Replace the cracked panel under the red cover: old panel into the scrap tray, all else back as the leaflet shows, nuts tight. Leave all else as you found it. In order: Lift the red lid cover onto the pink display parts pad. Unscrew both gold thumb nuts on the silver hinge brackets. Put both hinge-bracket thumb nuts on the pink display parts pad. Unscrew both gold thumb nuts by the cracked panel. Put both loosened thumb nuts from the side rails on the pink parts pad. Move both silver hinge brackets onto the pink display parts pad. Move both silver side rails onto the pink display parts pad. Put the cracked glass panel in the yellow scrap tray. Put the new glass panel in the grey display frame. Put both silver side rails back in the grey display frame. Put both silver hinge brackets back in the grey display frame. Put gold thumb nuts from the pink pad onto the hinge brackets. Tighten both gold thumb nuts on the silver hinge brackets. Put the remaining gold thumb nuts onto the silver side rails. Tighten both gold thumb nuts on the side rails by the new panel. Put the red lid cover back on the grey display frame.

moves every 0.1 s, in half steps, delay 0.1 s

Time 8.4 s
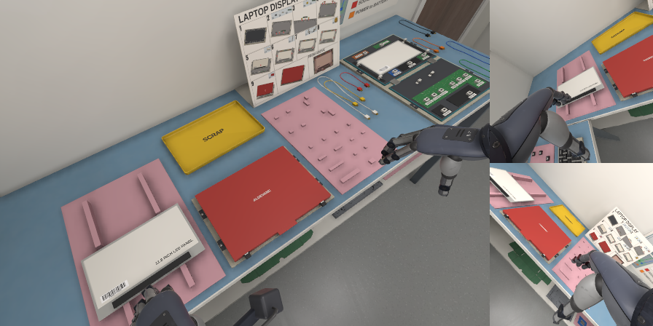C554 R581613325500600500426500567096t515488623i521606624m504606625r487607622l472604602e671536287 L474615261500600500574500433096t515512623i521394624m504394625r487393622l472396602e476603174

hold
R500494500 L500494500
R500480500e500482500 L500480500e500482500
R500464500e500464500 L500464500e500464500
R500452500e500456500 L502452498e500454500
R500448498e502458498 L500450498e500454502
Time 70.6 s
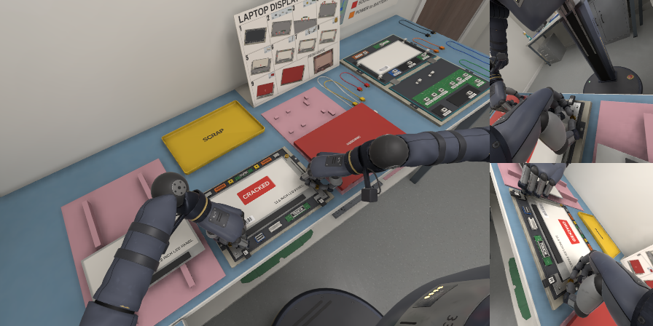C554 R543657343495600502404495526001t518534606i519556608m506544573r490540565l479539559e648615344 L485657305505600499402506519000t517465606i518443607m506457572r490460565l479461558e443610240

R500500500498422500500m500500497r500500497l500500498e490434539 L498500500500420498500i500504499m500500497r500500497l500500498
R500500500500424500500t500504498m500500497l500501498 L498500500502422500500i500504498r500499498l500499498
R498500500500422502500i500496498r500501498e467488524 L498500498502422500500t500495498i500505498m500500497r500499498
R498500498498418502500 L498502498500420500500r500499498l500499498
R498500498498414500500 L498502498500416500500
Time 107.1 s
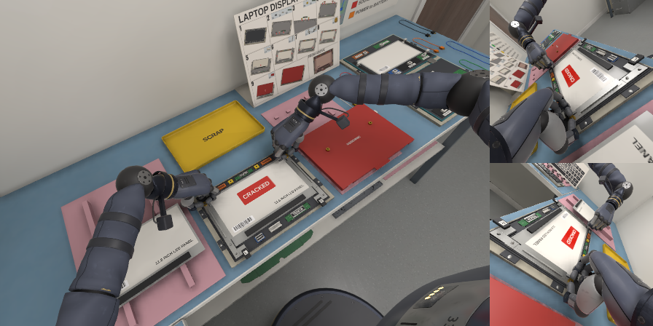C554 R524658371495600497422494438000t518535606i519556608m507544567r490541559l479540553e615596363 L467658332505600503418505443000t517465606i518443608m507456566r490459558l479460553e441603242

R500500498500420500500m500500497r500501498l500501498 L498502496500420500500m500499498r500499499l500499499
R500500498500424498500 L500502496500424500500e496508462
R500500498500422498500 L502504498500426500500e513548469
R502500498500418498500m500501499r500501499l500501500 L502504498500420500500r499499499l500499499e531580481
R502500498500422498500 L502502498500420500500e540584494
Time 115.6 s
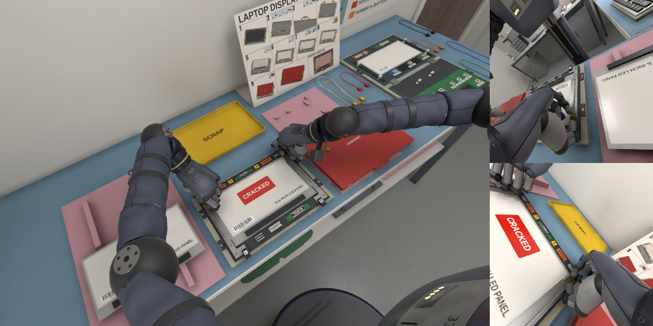C554 R525658371495600503414494551005t518533606i518562608m506544574r490540566l479539560e629601359 L468658332506600496418507557005t518468606i518438608m506457574r490460566l479460559e461597277

hold
hold
hold
hold
R500500500500498500500t500505500i501495500 L500502500500498500500t500495500i501506500
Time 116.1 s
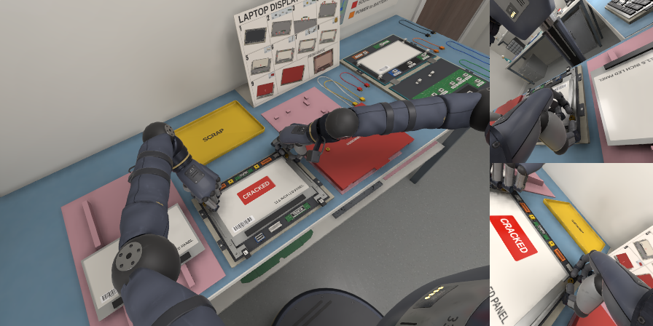C554 R525658371495600503416494554005t518533606i518562608m506544574r490540566l479539560e629603358 L467657332505600496419506559005t518468606i518438608m506457574r490460566l479460559e461597277

R498500500500496500500 L500502500500496500500
R500500500500494498500t500504500 L500500500500496500500i501506499
R498500500500490498500t500498500i500495500 L502500500500492500500t500501499i500502498
R498502500500468500500t500500499i500498499e503462512 L500502500500468500500t501496497i501506496m500500498r500500498l500500499
R498502498500444500500t501505496i501494496m500500498r500501498l500500498e501432520 L498502500500444500500t501491494i501509494m500500497r500500497l500500497
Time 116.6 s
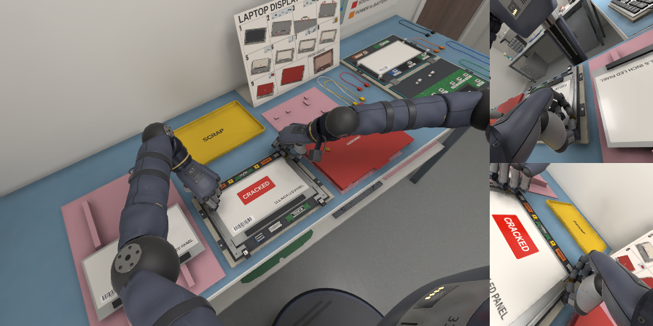C554 R525657371495600503413494549001t518535607i519557608m506544574r490540566l479539560e629602359 L468658332505600496417506555000t517465607i519443608m506457574r490460566l479460559e461598276

R500500498500434500500t501510494i502491494m500500497r500500497l501500497e491424520 L496500500500434500500t502489494i502510495m500500497
R500500500500438500500t501511494i502490494m500500497e483436517 L498500500500436500500t501489494i502511494m500500497r500500497
R500498502500442500500t501511494i502489494m500500497r500500497l501501497 L498500498502440500500m500500497r500500497l501499498
R498498502500442500500m500500497r500500497 L498500498502442498500m500500497l501499498
R498498502500438500500m500500497l500500498 L498500498500438498500m500500497r500500497l501499498
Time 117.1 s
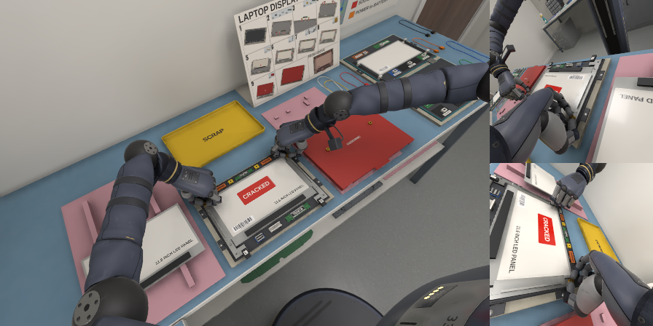C554 R525658371495600500400495497000t518535606i519557607m506544571r490540563l479539557e626587363 L467658332506600500400506503000t518465606i519444608m506457570r491460562l479460556e449602260

R498498500498428502500m500500497r500500497l500500498 L498500498500428500500m500500497l500500498
R498498500498420502500e444524505 L498500498500420500500t501488494m500500497r499500497l500500498e466502415
R498498498500416500500m500500497r500501497l500501498 L498500498500416500500
R498500498500414500500 L498502498500414500500m500499497r499499498l500499498
R500500498498416500500m500500497l500501498 L498502498502416500500
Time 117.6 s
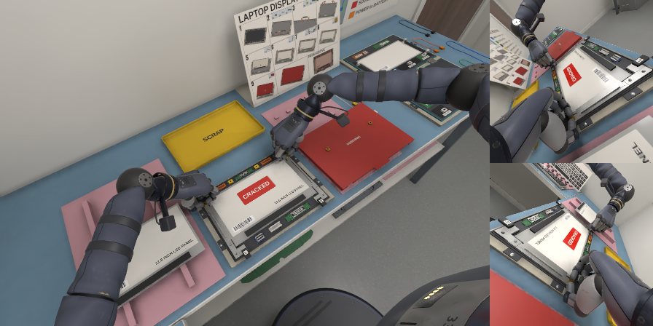C554 R524658370496600497425495434000t518535606i519556608m506544567r490540559l479540553e614593364 L467658332504600503421505439000t517465606i519444608m506457565r490460558l479459553e441604241

R500500498500420500500r499501498e410500496 L498502496502422500500
R500500498500424498500 L500502496500426500500m500499499r500498499l500499499e500516464
R500500498500422498500m500501499l500501499 L502502498500424500500e519556473
R500500498500418498500 L502502498500418500500e535586484
R500500498500428498500m500501499r500502499 L500502498502428500500e538576498
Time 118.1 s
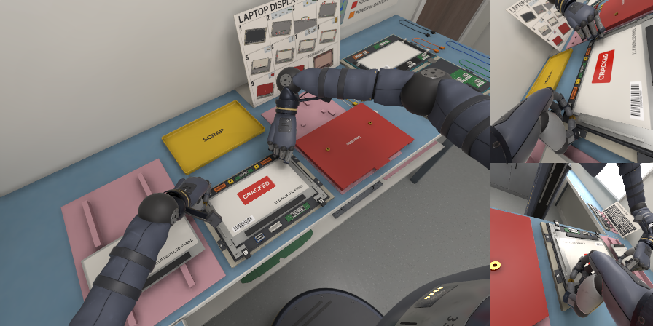C554 R524658370499600494490494401000t518535606i519557608m506544564r490542556l478541551e590593363 L466658332501600505483506402000t517464606i518443608m506455563r490458556l478458551e440607229

R500498498500460498500 L500502500502458502500
hold
hold
R500498500500498500500t500510495i502491495 L500500500498498500500t502490494i502510494
R500498502500502500500t500504498i501496498 L500500498498504500500t501496498i501504498
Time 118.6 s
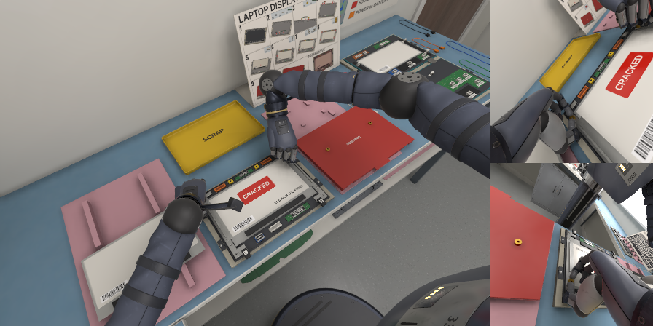C554 R524658370501600494523494403001t518535606i519556608m506545563r490543556l478542551e580593360 L466658332499600507517507402000t517465606i518443608m506455563r490457556l478458551e445617228

R500498502502534500500t500499500i500501500 L502500500500536500500t500501500i500499500e486474495
R500496502502568500500t500497500i499502500 L504500500500570500500t500502500i500498500e466434500
R500498504500582500500t500496500i499503500 L502498500500582500500t500504501i500497500e464422510
R502498504498582500500i499504500m500500501r500499501l500500501 L496496502500578500500
R502498502498578500500t500499500m500499504r500498502l500498502 L496496502500576500500t500501500
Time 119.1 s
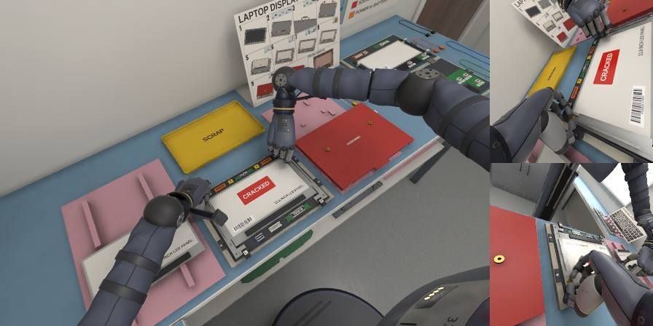C554 R524657370499600495484495401004t518533606i519558608m506545563r490543556l478542551e592593363 L466658332501600505476505403003t518466606i518441608m506455563r490457556l478458551e439606229

R502498500500580502500m500499505r500498504l500498503e592496508 L500498502500580498500i500498500m500501503r500501502l500501501
R502498502500586502500t500501500m500500506l501498505 L502496502500584498500m500501505r500502503l500500503
R504498502498588502500m500500506r500499506 L504498502502586498500m500501507r500502506l501502504
R504500502500586500500m500500505e576474497 L504498502502584500500m500500506r500500504l501503504
R504502500500584500500m500499504r500500504l500500502 L502498502500582500500m500500506r500500503l501502504
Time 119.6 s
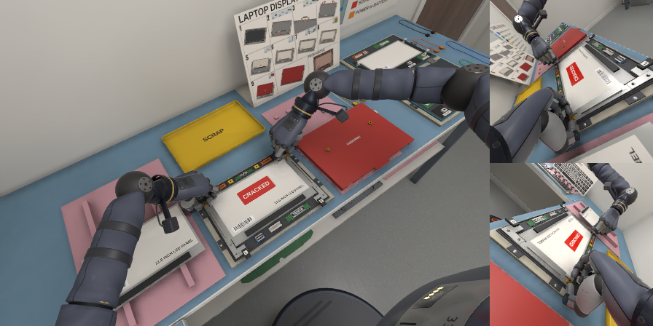C554 R524657371496600497425495434005t518532606i518561608m506544569r490541560l478540555e616592364 L466657332505600503421506440005t518467606i518439608m506456566r490459558l478458553e442605242

R502500500500572502500m500500502r500500502l500500502e542462498 L500500500500572500500r500500502l500500503
R502500498500560502500m500500502r500500502 L502502500500560500500m500500503r500500502l500500503
R502500498500554502500r500500502l500500502 L500502500498554502500r500500502e529478563
R502502496500552500500e514498497 L500502500498554502500r500500502
R502502496498556500500r500500501l501500501e518536491 L502500500500556502500r500500502l501500501
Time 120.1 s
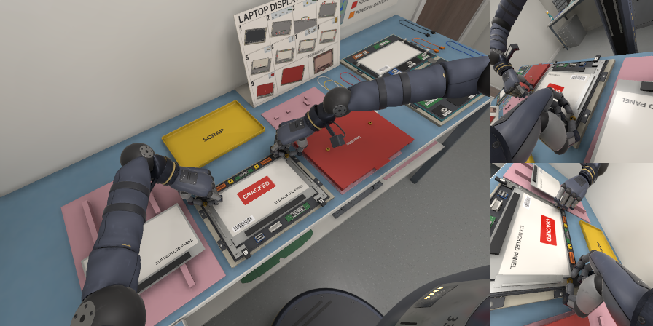C554 R525657371495600501400495501005t518533606i518561608m506544574r490540565l478540559e626583364 L467657332507600500401507508005t518467606i518438608m506456574r490459564l478461558e450602262

R502502500500564500500e517566485 L502502500500562502500
R502500504502566500500e507572484 L502502500500564502500
R500500504502550502500 L502500500500548500500
R500500502502524502500 L500500500498522500500r500501501
hold
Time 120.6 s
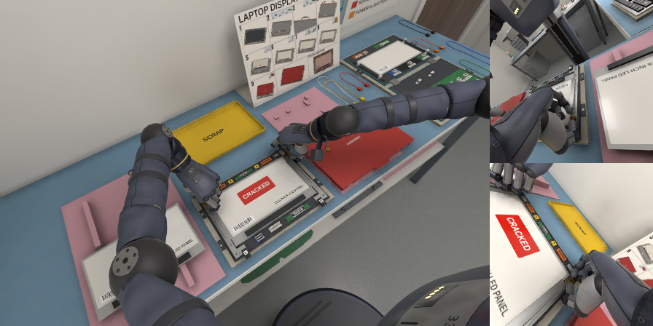C554 R525657371495600503414494551005t518533606i518561608m506544574r490540566l479540560e628596361 L468657332506600497418507557005t518467606i518438608m506456574r490459565l479461559e461598276

L500502500500500502500
hold
R500500500 L500500500
hold
Rt500505500i501495500 Lt500495500i500506500
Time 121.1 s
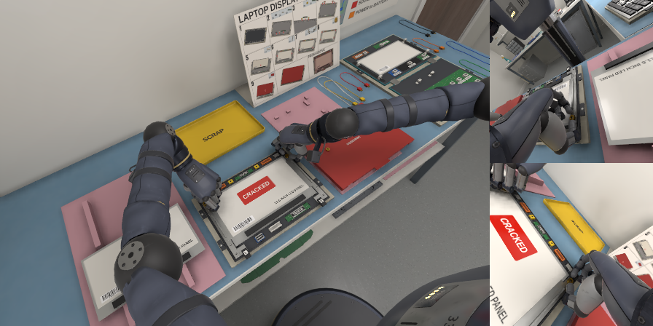C554 R525657371495600504416494554005t518533606i518561608m506544574r490540566l479540560e628597361 L467657332505600496420506559005t518467606i518438608m506456574r490460566l479461559e462597277

R500500500500498500500 L500500498500498500500
R500500500500496500500i501495500 L500500498500496500500t500496500i500506499
R498500500500496500500t500498500i500497500 L502500500500494500500t500502500i500501499
R498500500498490500500t500500498i500497498m500500499r500500499 L502502500500490500500t501498497i501504497m500500499r500499498l500500499
R498502500498470498500t500502498i500497498m500500497r500500497l500500498e502476506 L500502500500470500500m500500497r500500497l500500498
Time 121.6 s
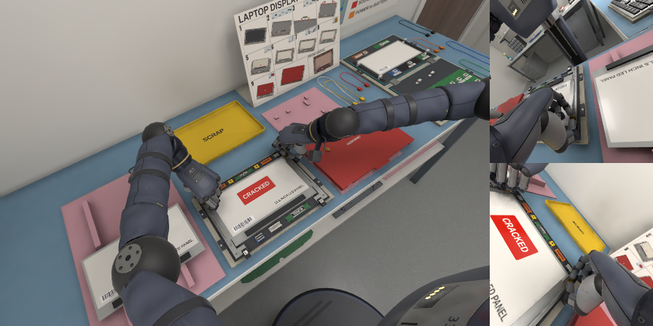C554 R525657371495600504414494551001t518534607i519557609m506544574r490540566l479540560e628596361 L468657332505600496417506556001t517466607i518443608m506456574r490460566l479461559e461598276

R498502498500450498500e499448512 L498500500500452500500t501496498l500500497
R500500498500442500500t500504499i500497499m500500497r500500497l500500497e491436514 L498500500502444500500t500496499m500500497r500500497
R500500500500444500500i501496499m500500497r500500497 L498500500502442498500i500504499m500500497r500500497l500500498e457514438
R500500502500446500500t501504499i501496498m500500497l500500498 L498500500500444498500t501495498i501505498m500500497l500499498
R498500502500448500500t501505498i501495498m500500497r500501498l500501498 L498502500500446500500t501494498i501506498m500500497r500499497l500499498
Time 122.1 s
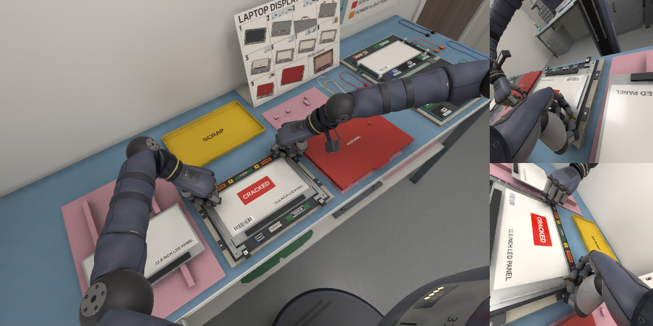C554 R525657371495600501400495507000t517535606i519556608m507544570r490540562l479540556e627585363 L467657332506600499401506513000t517465606i518443608m507456570r490460562l479461556e452601265

R498500500500446502500e482510503 L498502500500446500500t501493497i501507497m500500497l500499498
R500502498500438500500 L498502498500438500500m500500497r500499498l500499498e467508431
R498502498500426500500t500506498i501494497m500500498r500501498l500500498 L498502498500428500500t501492496i502507496m500500497r500499498l500499498
R498502498498418500500 L498502498502420500500r500499498l500499498
R498502498498414500500t500507497i501493496m500501498r500501498 L498504498502416500500m500499498r500499498l500499498
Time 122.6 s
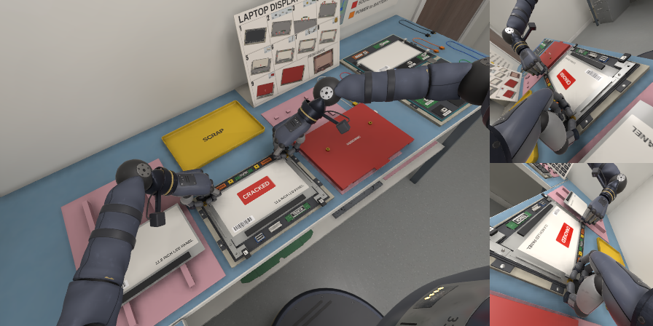C554 R524657371495600498414494450000t518535606i519557608m507544567r490542560l478541554e620589364 L467657332505600502411505455000t517465606i519444608m507456565r490459558l478459553e443603248

R500502496500414500500e412512502 L498504498500414500500e477488431
R500502496500418500500t501508496i502492496m500501498r499501498l500501499 L498504496500418500500r499499498
R500502498500422498500 L500504496500424500500e490494456
R500502498500424498500 L502504498500426500500e507532468
R500502498500420498500 L502504498500422500500e523568475
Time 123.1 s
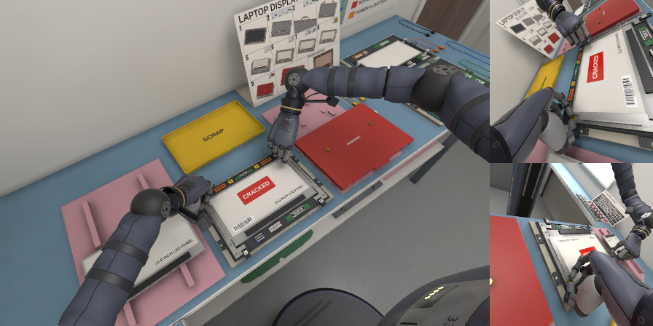C554 R524657370497600494473494404001t517535606i520556608m507545564r490543557l478541552e598592364 L466657332502600505467505406001t518465606i520443608m507455563r490457556l478458551e438602231

R502502498502416498500 L502504498502418500500e538586488
R502500498502436498500 L500502498502436500500
R502498498502470498500 L500500500500470502500
R502498500m500500499r500501499l500500499 L502498500
R502496500 L502496500
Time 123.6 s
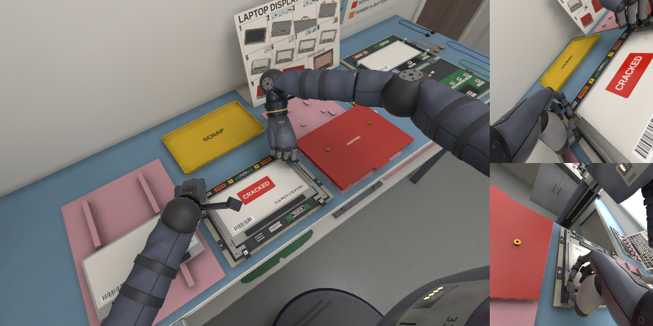C554 R524657370500600494523494403001t518535606i520556608m507545564r489543557l478541552e581592360 L466657332500600506517506402001t518465606i520443608m507455563r490457556l478458551e444616228

R500494500500500498500 L500494500500500500500
R500494500 L500494500
R502494500 L500494500
R502494500 L500494500
R500492500 L500492500
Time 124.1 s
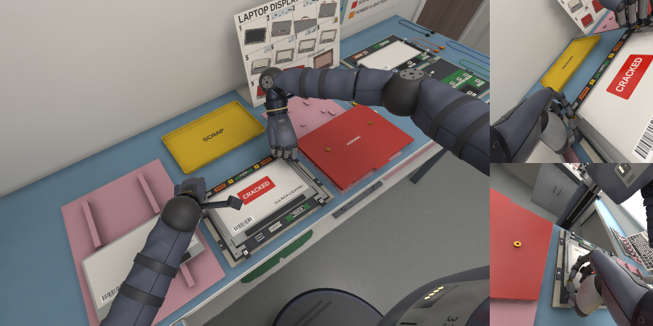C554 R524656370501600494523494403001t517535606i520556608m507545563r490544556l478542551e580591360 L466656332499600506517506402000t518465606i520444608m507455563r490457556l478458551e444615229

R500492500 L500492500
R500490500 L500490500
R500490498 L500488500
R500492498 L500490500
hold
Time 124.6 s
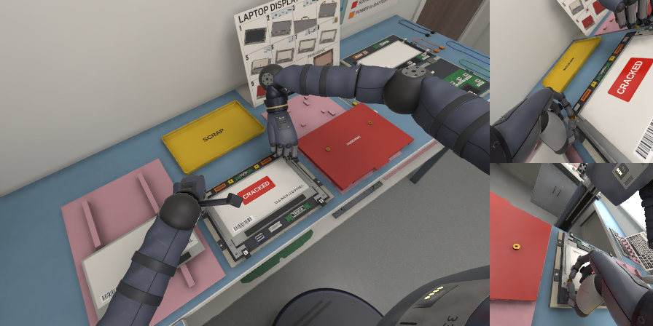C554 R524653369501600494523494403001t517535606i520556608m507545563r490544556l478542551e581590361 L466653332499600506517506402000t518465606i520444608m507455563r490457556l478458551e443615229

hold
R504500502500502500500 L504500502
R518500507500512500500 L522500509500504500500
R537500512500524500500t502508496 L545500518500508500500
R553500520500532500500e579494518 L565500527500512500500
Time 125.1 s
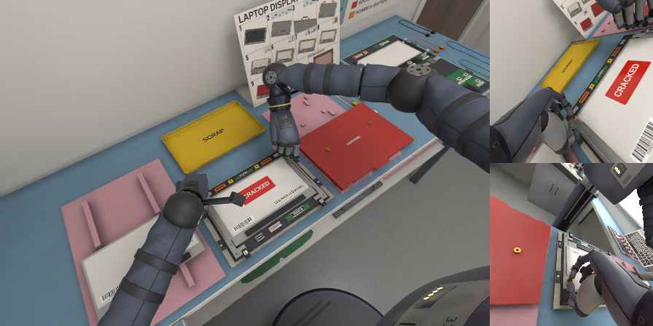C554 R527653370501600494517494402001t517535606i520556608m507545563r490544556l478542551e584590362 L469653333499600506515506401000t518465606i520444608m507455563r490457556l478458551e444615230

R561500523500540500500e589490518 L578500532500514500500
R567500525500546500500 L588500536500516500500
R573500525498550500500 L594500538500518500500
R577500526498552502500 L598498540500520500500
R577498526500552502500 L598498540500518500500
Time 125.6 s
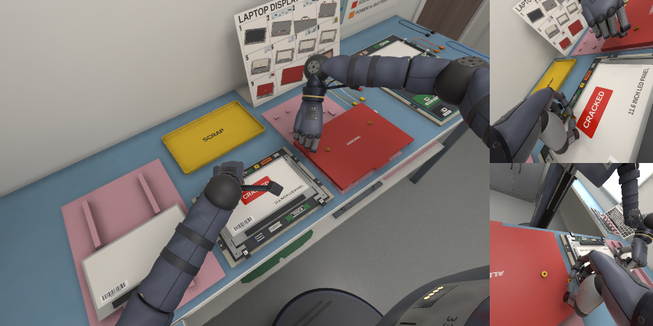C554 R545653377499600494476494403000t518535606i520556608m507545563r490544556l478542551e609589365 L492653342500600506500506400000t518465606i520444608m507455563r490457556l478458551e450619245

R577498526500550500500 L598500540500518500500
R577500526500550500500e597486478 L596500540502518500500t502492496m500500499
R577500526500552500500e595484472 L596498540502518500500
R577500526500552500500e591486466 L596500540500518500500
R577500526500552500500e584488462 L598500540500518500500
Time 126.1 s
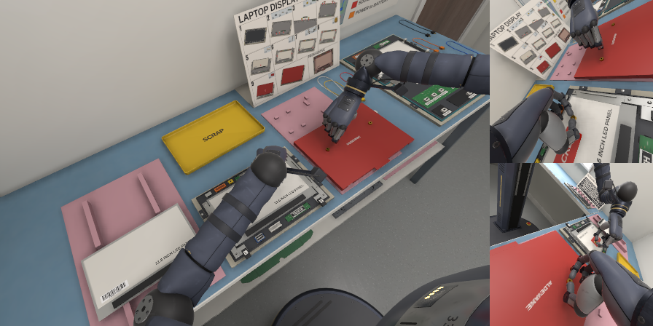C554 R566653384496600496433494426001t518535606i520556608m507545563r490544556l478542551e637586360 L519653353501600506483506402000t519465606i520444608m507455563r490457556l478458551e463621263

R575500527498550500500e574488461 L598500540502520500500
R575498527500550500500e570482459 L596498540502520500500
R575500527500550500500 L596498538500518500500e559476557
R573500525500550502500 L594500536500516500500e547450562
R569502525500548500500 L588500536502516498500e541434560
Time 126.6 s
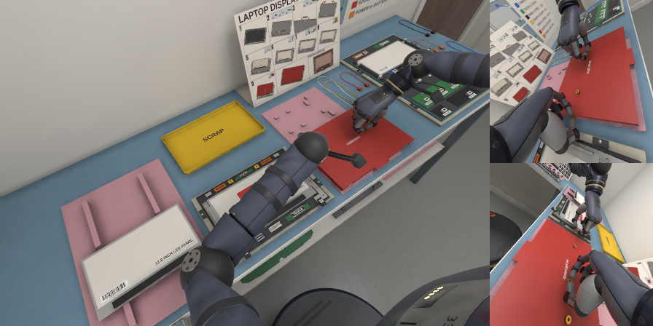C554 R587653392494600498406494466001t518535606i520556608m507545563r490544556l478542551e657582349 L546653364502600505465505406000t519465606i520444608m507455563r490457556l478458551e480618279

R559506519500538500500 L571506531502514498500e538442548
R543510516502530500500 L553510524502510498500e536454536
R522516509 L529516513500506500500e523478517
R506520502500504500500 L508520504e510500504
R500518500 L498518500
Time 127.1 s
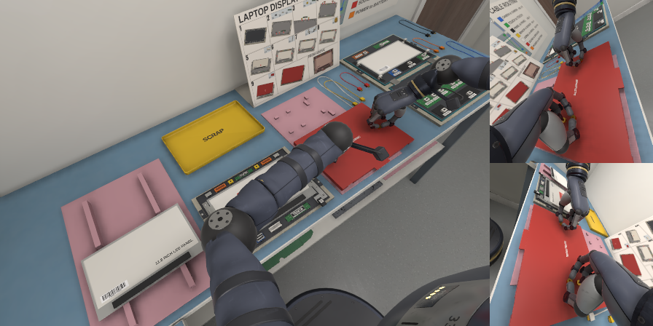C554 R599655396494600500400494493001t518535606i520556608m507545563r490544556l478541551e666579341 L561655370502600505456506410000t519465606i520444608m507455563r490457556l478458551e490605291

R498510500t503508496 L498510500
R500504498 L498504498
R500504498
R500504498500500498500
hold
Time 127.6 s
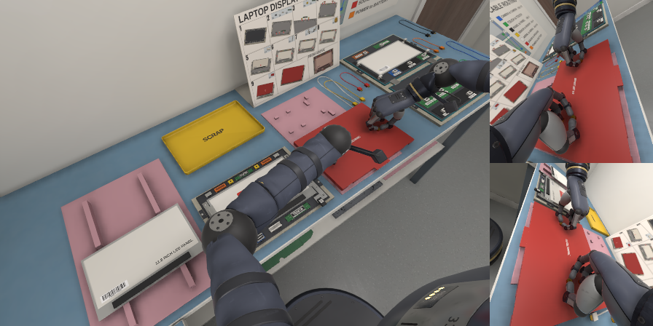C554 R599657396493600500400493493001t519535606i520556608m507545563r490544556l478542551e666580341 L561658370503600506456506410000t519465606i520443608m507455563r490457556l478458551e490606291

R500502500500500500500
hold
hold
Rt501506497i500494497 Lt501494497i500506498
Rt501502499i500498499 L498504500500498500500t500498499i500502499
Rt500499500i500501500 L498504500500500500500t500501500i500499500
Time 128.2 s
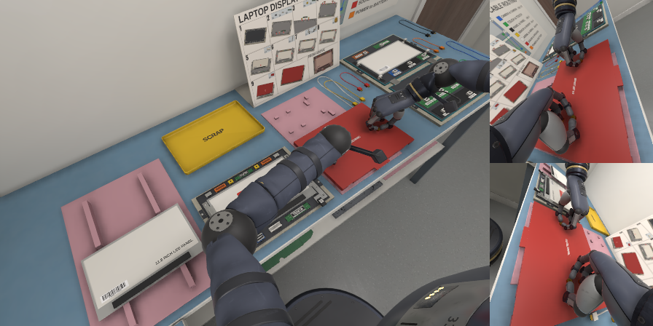C554 R599657396494600500400494493001t519535606i520556608m507545563r490544556l478541551e666580341 L561658370503600506456506410000t519465606i520443608m507455563r490457556l478458551e490606291

Rt500498500i500502500 Lt500502500i500498500
R500496500t500496500i500504500 L498498500t500504500i500496500
R498488498t500495500i500505500 L498488498t500505500i500495500
R496470496t499496500i499507500m500499505r500498504l501498502 L498470496i499493500m500501505r500500503l501502503
R492460490500498500500i498505500m500499506r500499504l501497503 L489460488t499502501i498495500m500501506r500501504l500501503
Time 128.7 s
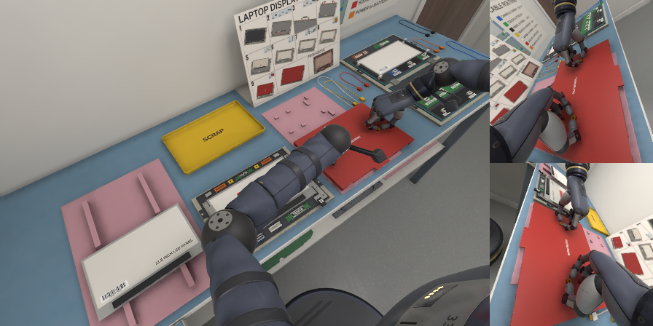C554 R599657396494600500400494493006t519531606i520560608m507545563r490544556l478541551e666580341 L561657370503600506456506410005t519468606i520440608m507455563r490457556l478458551e490606291

R471466471500494500500m500500506r500499505l501498506 L464466468500504500500m500500506r500502507l500501504
R450478452500492498500t499500500m500500506r500500502l500500504 L437480443498510500500m500500506r500501504l500501502
R433488437500490496500m500500505r500498504l501500503 L415488426498512500500m500500505r500499504l501502504e399492447
R425492427500488498500m500499504r500498504l501500502 L404494416498514502500m500501504r500500502
R422496423500486498500 L404496412496514502500r500500502l501501503
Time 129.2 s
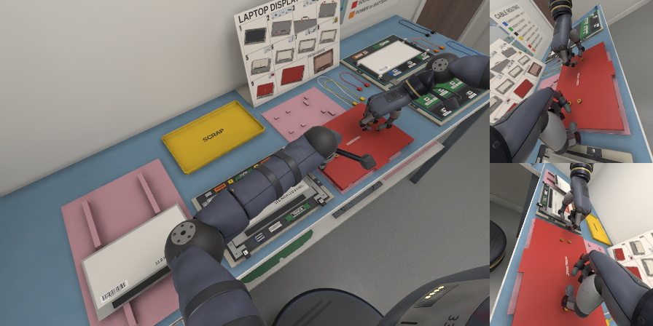C554 R591650388495600500401495489010t518529606i518564608m507544571r490542561l478539557e667579340 L551650361503600505452506412009t518470607i518435608m507456571r490459562l478460555e473603284

R422496423500486498500r500500502l500500502 L404496410496514500500m500500501
R422496425500486498500 L404496410496514500500r500501501l500500502
R422496423500488498500r500500501 L402498410496514502500r500501501e419476402
R420496424500488498500 L402498410496516502500e427470395
R422494423502486500500 L402496410496516502500r500500501e439474389
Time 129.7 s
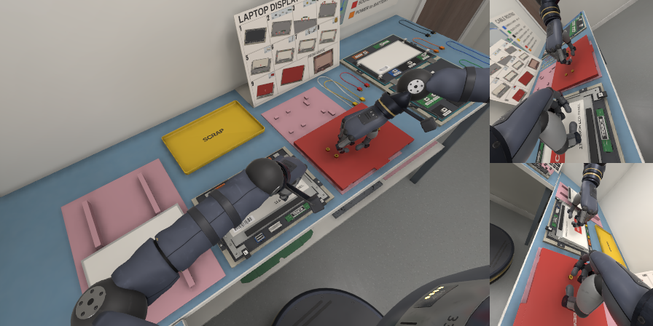C554 R569648368498600499403498476009t518529606i518565608m507543574r490540566l478539559e661581345 L524648338502600504442504419009t518470607i518435608m507456574r490459565l478461559e448600260

R422494425502486500500 L404496410496514500500e451472386
R425496427500486498500 L406498412496514500500
R431498433500488498500e434504539 L412498422496512500500
R441502443500490498500e439502533 L425502433496510500500
R460512462500494500500e457510520 L450514454498508500500
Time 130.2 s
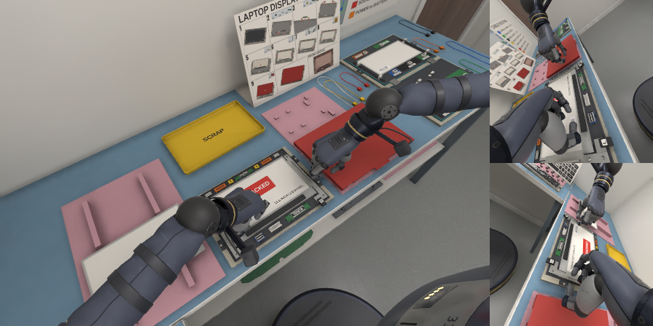C554 R548647348500600500407500464009t518529606i518565608m507543574r490540566l478539559e646584356 L498647314501600501431501427009t518470607i518435608m507456574r490460566l478461560e435593229

R479522479 L475522475
R494516492500498500500 L490516490498502502500
hold
hold
R500500500 L500500500
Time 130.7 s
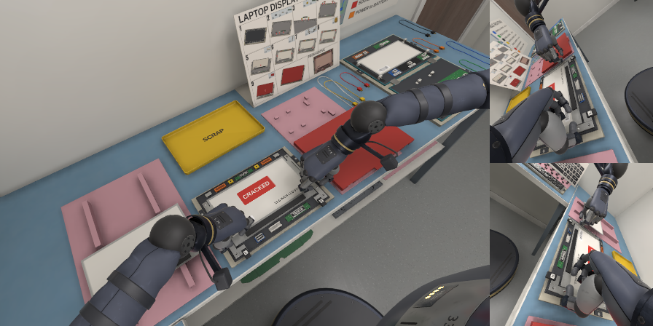C554 R541650340500600500408501460009t518529606i518565608m507543574r490540566l478539559e639586359 L488651305500600500428500431009t518470607i518435608m507456574r490460566l478461560e434592220

hold
hold
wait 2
R505506488500494500500 L510506490500508500500
R511512475500486500500 L519512481500514500500
R515514469500482500500 L525516475500518500500
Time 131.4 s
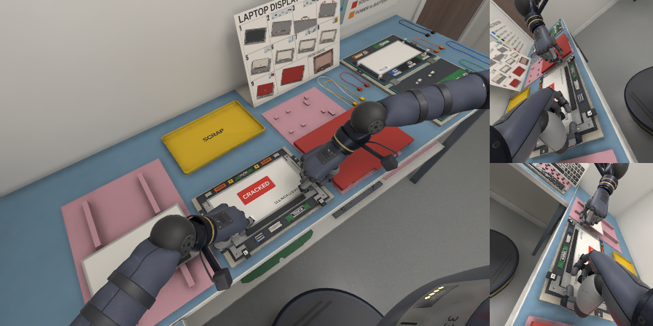C554 R541651339500600500409500458009t518529606i518565608m507543574r490540566l478539559e639586359 L489651305500600500426500432009t518470607i518435608m507456574r490460566l478461560e434592220

R515516467500482500500 L525516475500518498500
R511518473498486500500 L519518481500514498500
R507518482498490500500 L513518487500510500500
R504516492500494500500 L508516494500506500500
R500514498 L502514498
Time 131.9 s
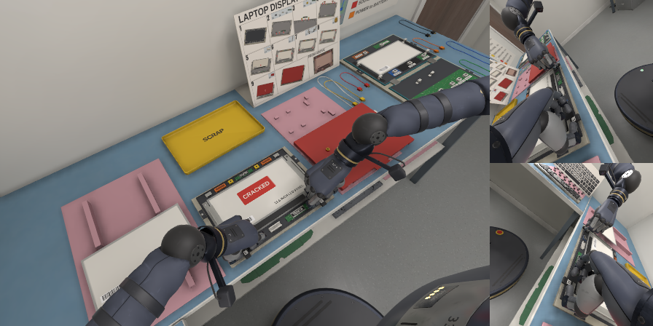C554 R544656332500600500416500446009t518529606i518565608m507543574r490540566l478539559e639588359 L495656299500600500418500443009t518470607i518435608m507456574r490460566l478461560e435595220

R500512500 L500512500
R500508500 L500508500
R500504500 L500504500
hold
Lt500501500
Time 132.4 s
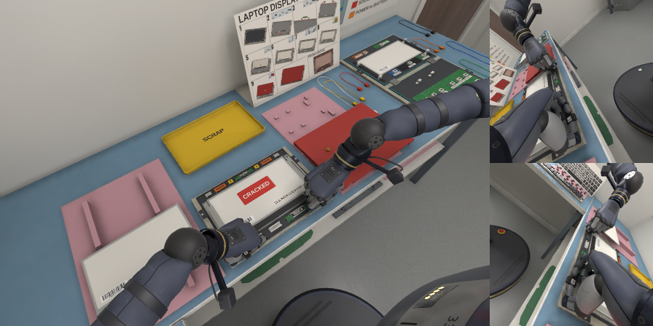C554 R544658332500600500417500445009t518529606i518565608m507543574r490540566l478539559e638590359 L495658299500600500417500444009t518470607i518435608m507456574r490460566l478461560e435596220

Ri499500500
Rt500504500i500496500 Lt500496500i500504500
Rt500505500i500495500 Li501505500
hold
Ri501495500 Li501505500
Rt500497500i500499500 Lt500498500i500505500
Rt500500498i500497498r500500499 Lt500502499i500501499
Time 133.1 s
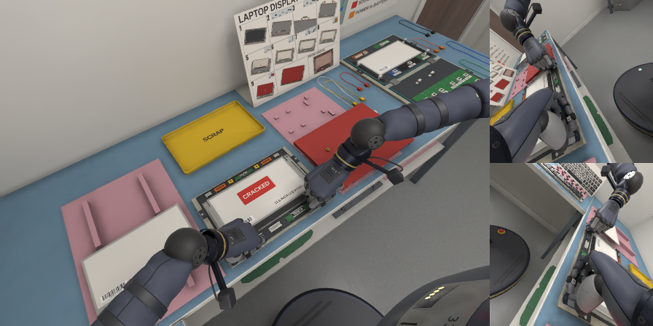C554 R544658332500600500416500445003t518533607i518560608m507543574r490540566l478539559e638590359 L495658299500600500417500444003t518467606i519440608m507456574r490460566l478461560e435596220

Rt501504497i501495497m500500497r500500497l501501498 Lt500499499i500503498m500500499r500500499l501500498
Rt501506497i501494496 Lt501495497i501505496m500500497r500500497
Ri501495497m500500497r500500497l501501497 Lt501494497l501499497
R500496500t500506498i501493497m500500497r500500497 L500498500t501493497i501507497m500500497r500500497
R500494500m500500497l500500498 L500494500m500500497r500500497l501499497
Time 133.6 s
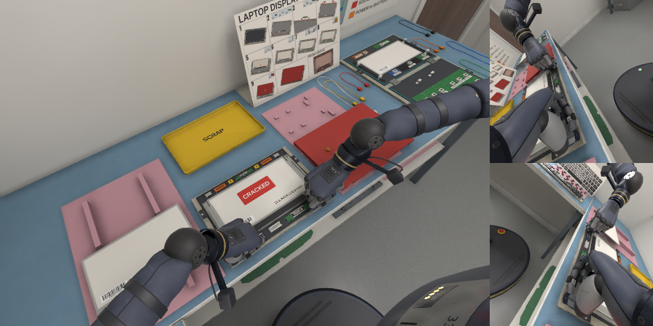C554 R544658332500600500416500445002t518533605i518559607m507543571r490540563l479540557e638590359 L495659299500600500417500444002t518467605i518441607m507456571r490460564l479461557e435596220

R500492500m500500497r500500497l500500498 L500492500m500500497
R500490500m500500497l500500498 L500490500m500500497r500500497l500500498
R500488500m500500497r500501497l500501498 L500488500m500500497r500500497l500500498
R500486500 L500486500
R500484500m500500497r500501497l500501498 L500484498m500500497r500499497l500499498
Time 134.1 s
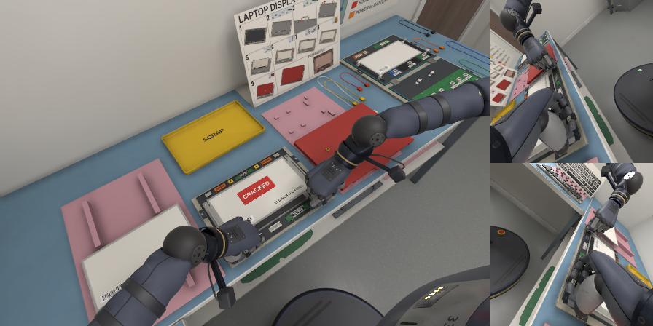C554 R544656332500600500416500445002t518534606i518559608m507543566r490541559l478540554e639589359 L495656299500600500417501444002t518466606i518441608m507456566r490460559l479460554e435595220

R500482500 L500482498
R500488498 L500488500
Rm500501499r500501499l500501499 Lm500499498r500499499l500499498
R500500500
hold
R502496502 L504496502t500494497r499499499
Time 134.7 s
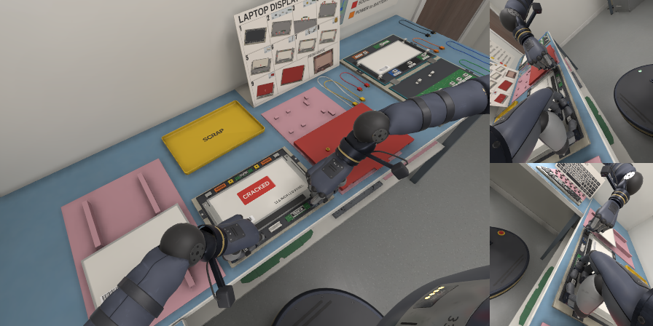C554 R544653332500600500416500445003t518534606i518559608m507544563r490542556l478542551e639588359 L495653299500600500417500444003t518466606i518441608m507455563r490458557l478459551e435594219

R514482509 L517482511
R529470523 L535470526
R552478542 L562476547e508500580
R571492557 L585492564e519508609
R581500564 L597500574
